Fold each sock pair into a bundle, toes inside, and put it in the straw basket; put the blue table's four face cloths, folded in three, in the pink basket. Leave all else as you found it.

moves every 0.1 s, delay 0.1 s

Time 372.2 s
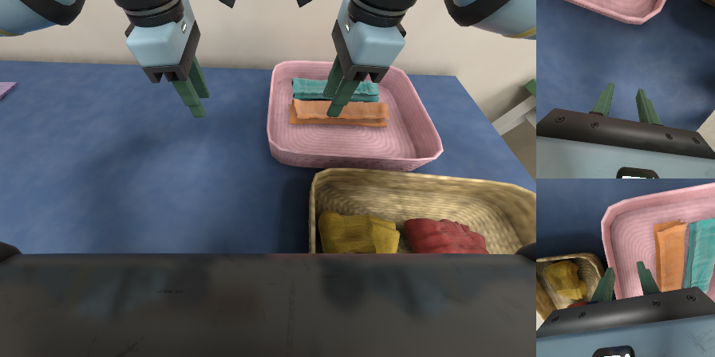C561 R532554321493600504500496600039e607521290 L474554321507600504500504400039e402519290 E500561

B501534504
B501534504
B500535504
B500536504
B500537504
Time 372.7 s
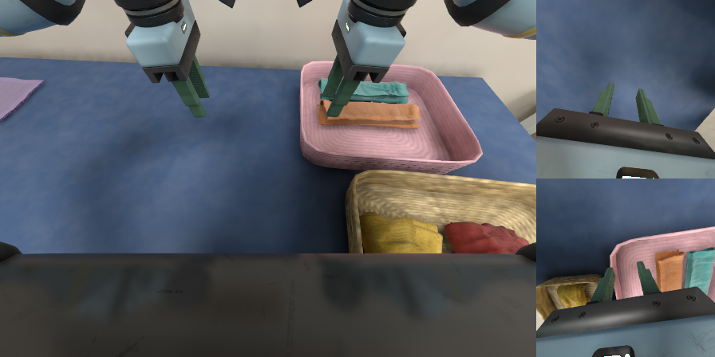C561 R532554321493600504500496600039e607521290 L473554321507600504500504400039e402519290 E500561

B501538504
B501539504
B501539504
B500539504
B500540505
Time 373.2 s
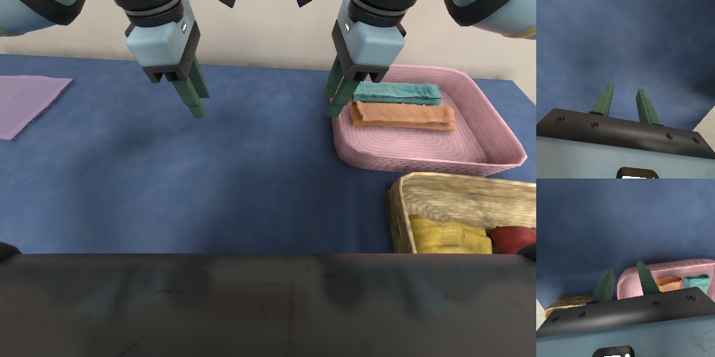C561 R532554321493600504500496600039e607521290 L474554321507600504500504400039e403519290 E500561

B500541505
B500541505
B501541504
B501541504
B500541504
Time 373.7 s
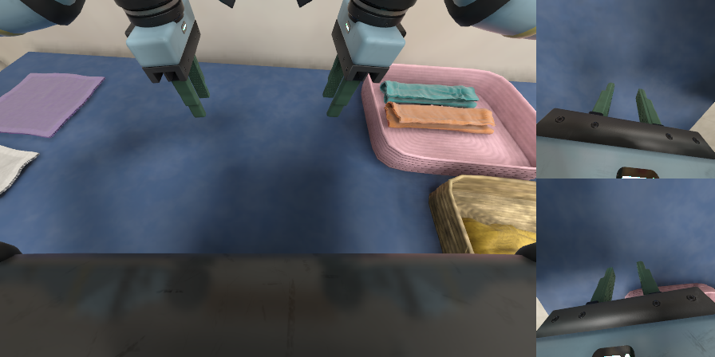C561 R532554321493600504500496600039e607521290 L473554321507600504500504400039e403519290 E500561

B500541505
B500542505
B501542505
B501541504
B500541504
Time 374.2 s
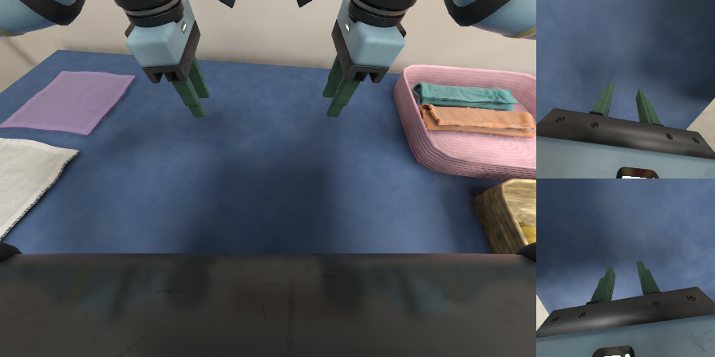C561 R532554321493600504500496600039e607521290 L474554321507600504500504400039e403519290 E500561

B500541504
B500541505
B501540505
B501540505
B500540504
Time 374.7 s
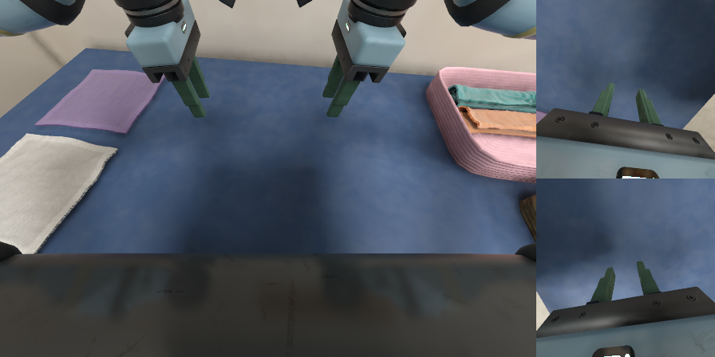C561 R532554321493600504500496600039e607521290 L474554321507600504500504400039e403519290 E500561

B500539504
B500538504
B501538504
B501537504
B500536504
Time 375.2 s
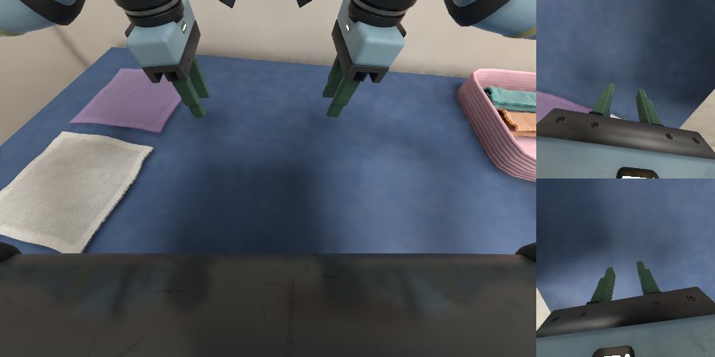C561 R532554321493600504500496600039e607521290 L473554321507600504500504400039e402519290 E500561

B500535504
B500535504
B500534504
B501533504
B501532503
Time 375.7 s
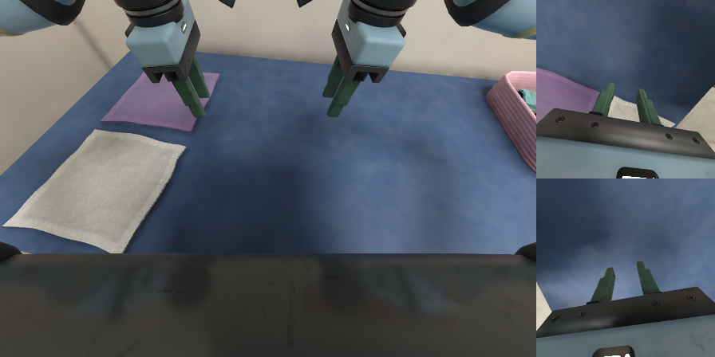C561 R532554321493600504500496600039e607521290 L474554321507600504500504400039e402519290 E500561

B500530503
B500529503
B500528503
B500527503
B500526503
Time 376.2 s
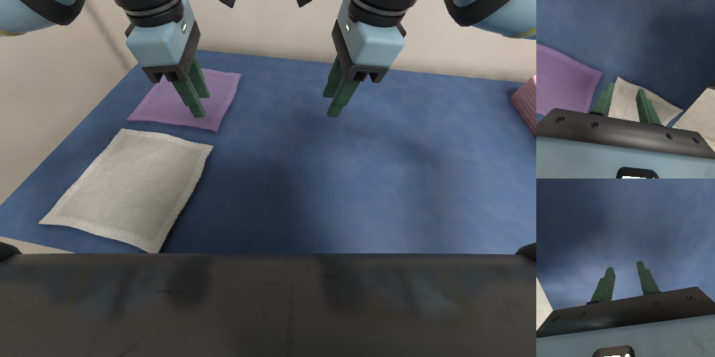C561 R532554321493600504500496600039e606521290 L474554321507600504500504400039e402519290 E500561

B501525503
B501524503
B500522502
B500520502
B500519502
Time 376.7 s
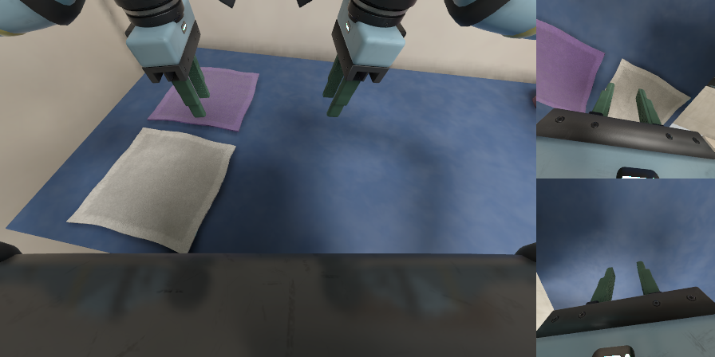C561 R533554321493600504500496600039e606521290 L474554321507600504500504400039e402519290 E500561

B500518502
B500516502
B500515502
B500513502
B501512501
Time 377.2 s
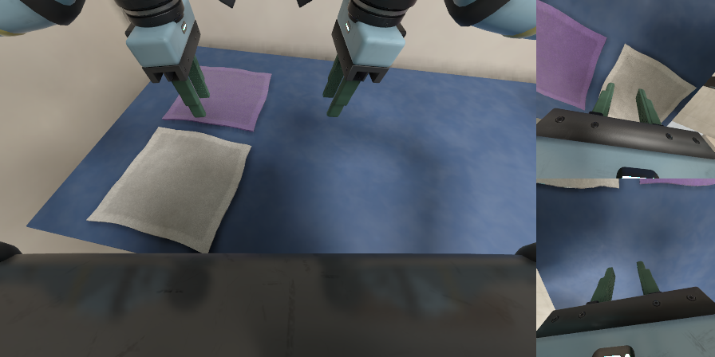C561 R532554321493600504500496600039e606521290 L473554321507600504500504400039e401519290 E500561

B501510501
B500508501
B500507501
B500505500
B500504500
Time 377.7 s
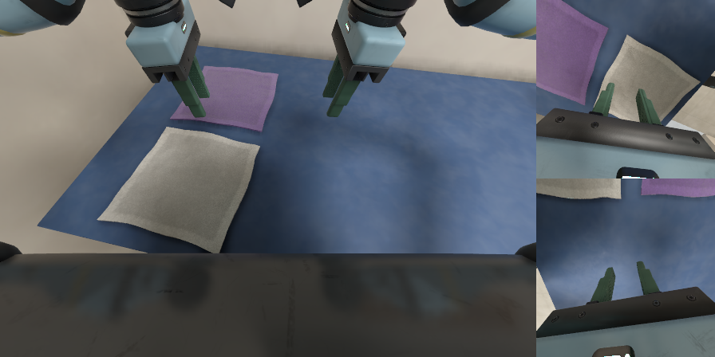C561 R532554321493600504500496600039e605521291 L473554321507600504500504400039e400519290 E500561

hold
hold
hold
R491507505500501500500 L492507508500501501500
R482514511500502499500 L483514516500502501500
